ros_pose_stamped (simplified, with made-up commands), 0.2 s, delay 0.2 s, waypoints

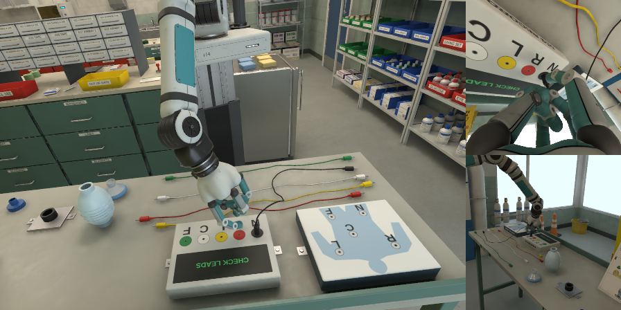R 695 -171 932, 24 36 -90, 52 73 43, 19, tips 0 31 93, 20 -7 147, -2 -8 127, 7 -11 109, -21 -7 146. Base. Camera 1098 -315 1381, -79 27 -54, 38 92 -10
pose: {position: {x: 0.6948, y: -0.1707, z: 0.9318}, orientation: {x: 0.297, y: 0.929, z: 0.212, w: 0.063}}
gripper: {position: 0.0190}
thumb: {thumb_x: 0.0000, thumb_y: 0.0306, thumb_z: 0.0926}
index: {index_x: 0.0198, index_y: -0.0067, index_z: 0.1466}
middle: {middle_x: -0.0024, middle_y: -0.0083, middle_z: 0.1265}
ring: {ring_x: 0.0070, ring_y: -0.0112, ring_z: 0.1091}
little: {little_x: -0.0208, little_y: -0.0071, little_z: 0.1462}
base: {forward: 0.0000, left: 0.0000, turn_left: 0.000}

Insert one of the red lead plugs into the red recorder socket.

pose: {position: {x: 0.6753, y: -0.1923, z: 0.9425}, orientation: {x: 0.285, y: 0.946, z: 0.149, w: 0.039}}
gripper: {position: 0.0288}
thumb: {thumb_x: 0.0000, thumb_y: 0.0278, thumb_z: 0.0999}
index: {index_x: 0.0197, index_y: -0.0065, index_z: 0.1465}
middle: {middle_x: -0.0104, middle_y: -0.0148, middle_z: 0.1138}
ring: {ring_x: 0.0120, ring_y: -0.0160, ring_z: 0.0947}
little: {little_x: -0.0194, little_y: -0.0061, little_z: 0.1471}
